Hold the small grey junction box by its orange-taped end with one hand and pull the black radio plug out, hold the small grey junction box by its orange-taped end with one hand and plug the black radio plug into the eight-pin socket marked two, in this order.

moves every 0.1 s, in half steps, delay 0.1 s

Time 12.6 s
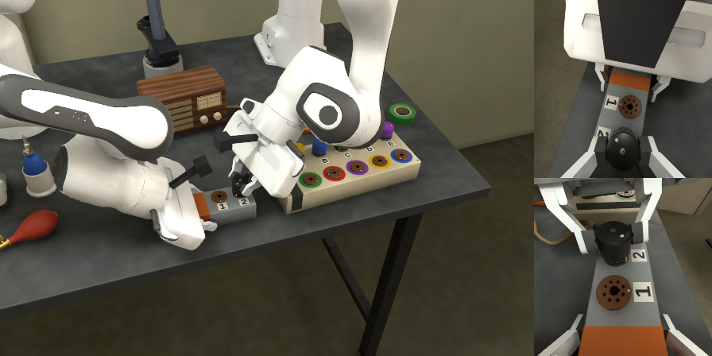C543 R475683423577559526532500405060e355585414 L487672429449580467448502585030e541566504

R500502500500500500512 L500496500500500500512
hold
hold
hold
hold
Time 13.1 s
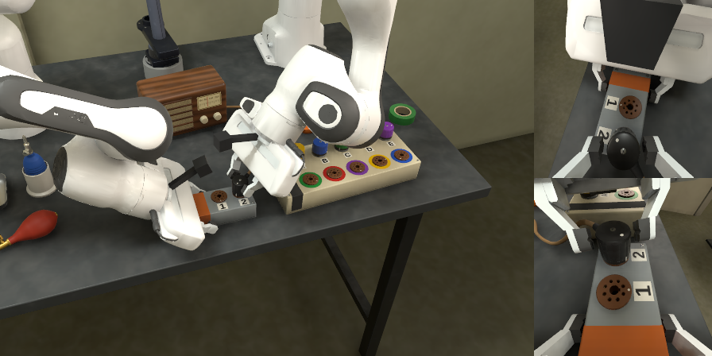C543 R475684423577559526532500405072e355586414 L487671429449580467448502585042e541566505

L500502500
R496496497500500500508 L504496503500500500514
R487488495 L509486506
R473474491 L518470510
R460458488 L526452515
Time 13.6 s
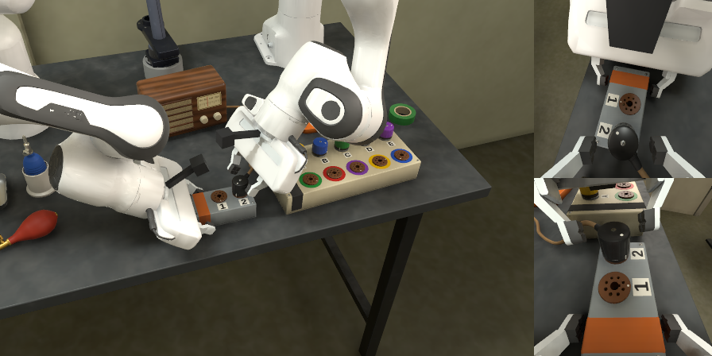C543 R472682422577559526532500405080e354584414 L488669430449580467448502585056e541565505

R458440486 L533432521
R460424486500500500500 L535414521
R469418490 L533408519
R477426493 L525412517e508456542
R486446497 L516438513e524476531
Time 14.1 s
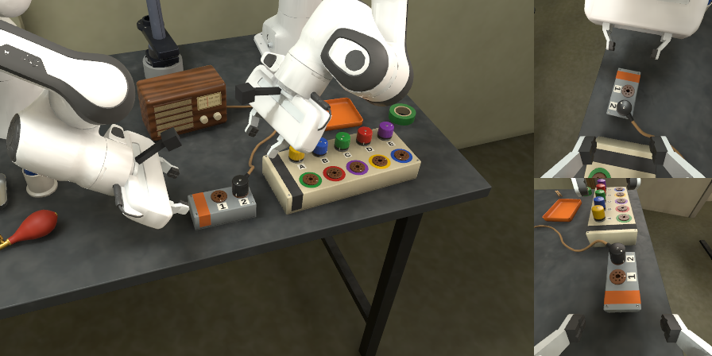C543 R463663419577559525531500405080e345563424 L497648435450580467448503585056e541550516

R492476498 L509470504
L502494500
L500502500500502500500
hold
hold
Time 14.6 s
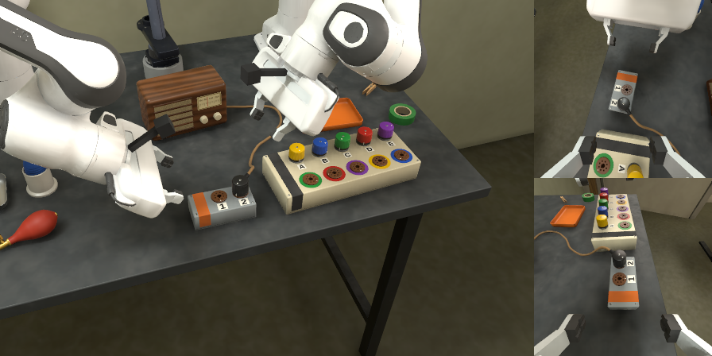C543 R461658419577559526532500405080e343555429 L499642437449580467448503586056e544547520

hold
hold
hold
hold
hold
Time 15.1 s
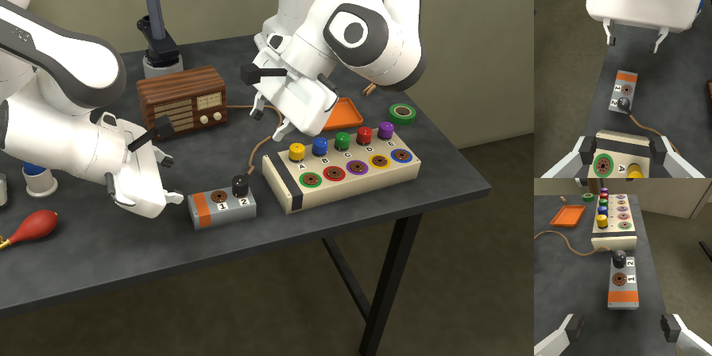C543 R461658419577559526532500405080e343556429 L499642437449580467448503586056e544547520

hold
hold
